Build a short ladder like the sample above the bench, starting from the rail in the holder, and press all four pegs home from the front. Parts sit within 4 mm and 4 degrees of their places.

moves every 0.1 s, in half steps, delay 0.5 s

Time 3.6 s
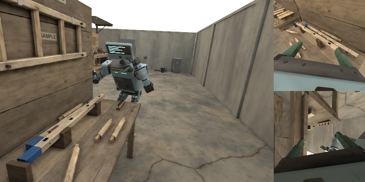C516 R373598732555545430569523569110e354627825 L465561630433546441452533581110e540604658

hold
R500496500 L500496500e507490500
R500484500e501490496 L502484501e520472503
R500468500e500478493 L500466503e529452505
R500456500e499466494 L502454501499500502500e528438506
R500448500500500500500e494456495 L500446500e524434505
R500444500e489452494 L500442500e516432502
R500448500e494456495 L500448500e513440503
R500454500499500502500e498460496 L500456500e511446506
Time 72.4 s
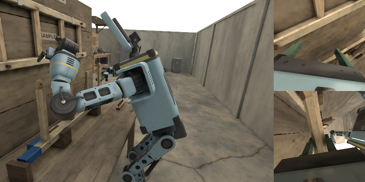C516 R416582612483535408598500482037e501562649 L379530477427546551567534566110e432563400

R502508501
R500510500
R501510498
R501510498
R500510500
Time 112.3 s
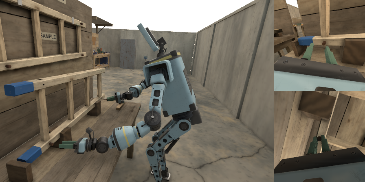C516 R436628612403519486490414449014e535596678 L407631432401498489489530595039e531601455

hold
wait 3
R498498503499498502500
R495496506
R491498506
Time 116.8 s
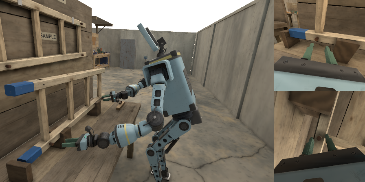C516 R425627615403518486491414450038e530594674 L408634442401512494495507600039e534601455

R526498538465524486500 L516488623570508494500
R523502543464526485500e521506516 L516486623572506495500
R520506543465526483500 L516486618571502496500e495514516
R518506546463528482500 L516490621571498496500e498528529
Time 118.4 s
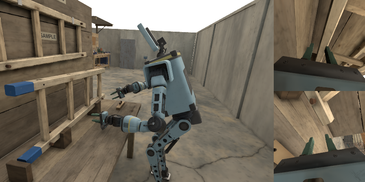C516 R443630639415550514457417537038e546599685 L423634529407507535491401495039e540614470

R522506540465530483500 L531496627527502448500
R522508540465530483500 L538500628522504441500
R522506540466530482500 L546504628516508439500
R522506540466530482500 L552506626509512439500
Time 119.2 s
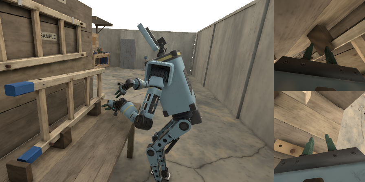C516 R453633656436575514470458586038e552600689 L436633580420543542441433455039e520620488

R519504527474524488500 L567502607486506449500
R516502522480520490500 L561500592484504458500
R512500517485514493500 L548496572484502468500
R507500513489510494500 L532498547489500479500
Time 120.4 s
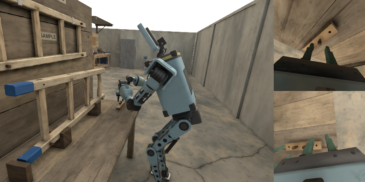C516 R463634671458591496507507599038e559599693 L466635633487592537406500466039e503613546

L498528509
L496534512500500503500
L497530510
L500520507
L499510504
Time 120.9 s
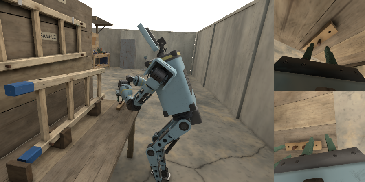C516 R463634671458591497507507599038e559599693 L466636633487592537406500466039e503613546

hold
L500500500
hold
hold
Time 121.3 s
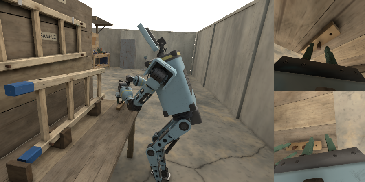C516 R463635671458591497507507600038e559599693 L465642635486592537406499466039e504613547

L500500500500500500462
hold
hold
hold
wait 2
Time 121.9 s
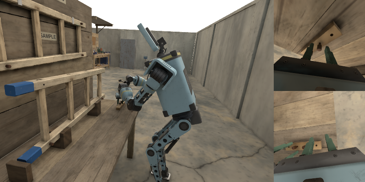C516 R463634671458591497507507600038e559599693 L465643636485592537406499466039e504613547

hold
L500492500
R500500497 L500484500
L500470500
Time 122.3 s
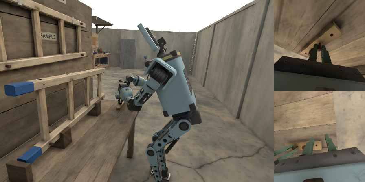C516 R463635671458591497507507600038e559599693 L465643636485592537406499466015e504613547

R501500496 L500456500
R502500497e499494504 L495444496503500500500
R504500495501502498500 L491440488504496501500
R502498494 L482444468509490504500
R502500491 L470450447516484509500
R504500491 L458460423522476514500
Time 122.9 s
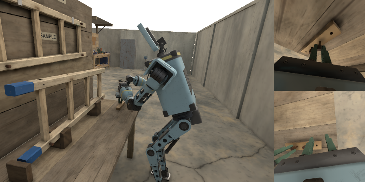C516 R463635671458591497507507600038e559599693 L465640636485592537406499466015e503613547

R506500489 L452464405529470517500
R506500489501502498500 L449464393531468519500
R504500488 L451460387533466520500
R504500488 L452458385534466518500
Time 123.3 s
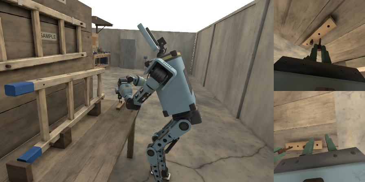C516 R463634670458591498508506599038e558599693 L463627633483590540407499463015e501612546

R504500488501502498500 L455456385532466517500
R505498486 L455456385532468517500
R507498485 L455456385532468517500
R507500485501502498500 L456456380532466514500
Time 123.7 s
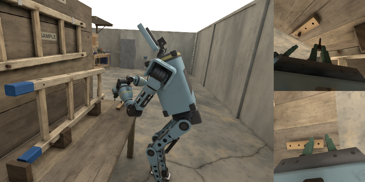C516 R464634668459591498509506599038e558599693 L453619613464578552417498445015e505619528

R507500485 L456456380532468514500
R506500482501502498500 L457456379531468516500
R507502480501502498500 L460456378529468515500
R507502480501504498500 L464454379527470513500e545502477
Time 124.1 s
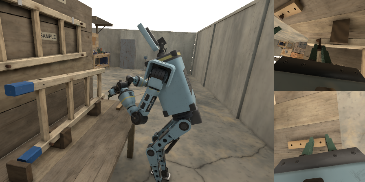C516 R465634665459591499510505599038e558600692 L444609588442558557433505426015e515624508

R508504483 L467452379527470513500
R508504483501502498500 L471450377527470513500
R508502483502502497500 L474450377527472513500
R506502482502502497500 L476450376527474513500
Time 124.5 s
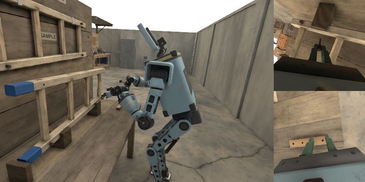C516 R466634661460592500511504599038e557601690 L434600562424537553450518415015e527625495

R506502482501502498500 L479450376526476512500
R507502485503502500500 L482450375526476512500
R507502488503502500500 L485450375526476512500
R505502486501502498500 L488452375526478512500
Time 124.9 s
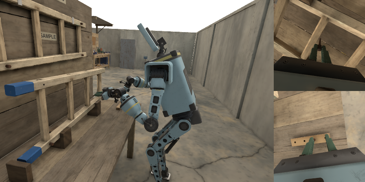C516 R468635657461592502513503599038e557602689 L427589536411520540467532411015e535624490

R504502488 L488452375524480511500
R503502490501502498500 L488452375526480512500
R504504491 L486450373526480512500
R504504491501502498500 L485452375526480512500e462490491
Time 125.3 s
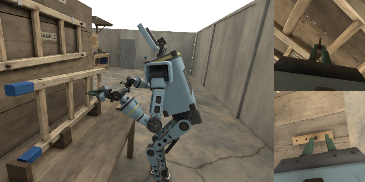C516 R469635654462593504515501599038e556604687 L423579509404504526479547415015e537623486

R503504492 L482452375527482511500e453488489
R503502492 L476454376529484512500
R504502495 L472454378529484512500
R504502495501502498500 L467460394528486509500
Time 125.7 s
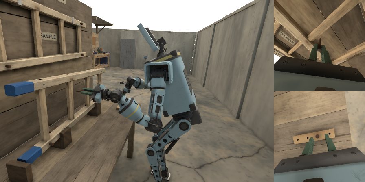C516 R470636651463593506516500599038e555604685 L420568482401492511486562423015e535621481

R502504497 L464466412525488507500
R501504496 L463474436516492505500
L466484462510494503500
R501502498 L474494485
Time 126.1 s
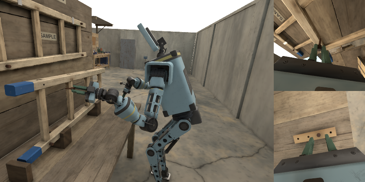C516 R471636649464593507517500599038e554605684 L416558455402483496490576435015e526617478

L482498497
L492500501500500500500
hold
hold
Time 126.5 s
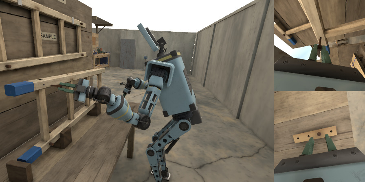C516 R472637649465593507518499598038e554606684 L409551435403479485489585449015e514611474

R500502500 L498502503
R497506500 L495504504502500501500
R497510500502500501500 L492504504503498500500
R497510500 L490502503
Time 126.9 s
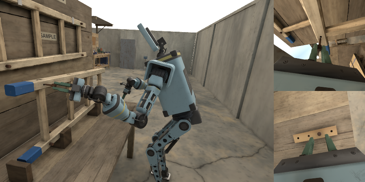C516 R472637648465593507518499598038e554606684 L405549433404479483490586451015e510609474

R496510502 L490500503
R494510501500502500500 L489500501
R494510501 L489500501
R496510502 L489500501
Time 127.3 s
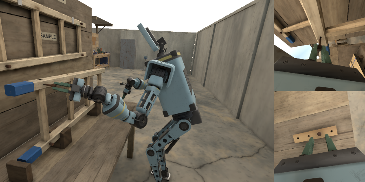C516 R472637648465593507518499598038e554606684 L404550434404479483490586451015e510610474

R496510502 L489500501
R497510500 L489500501
R496510499 L489500501
R494510501 L489500501
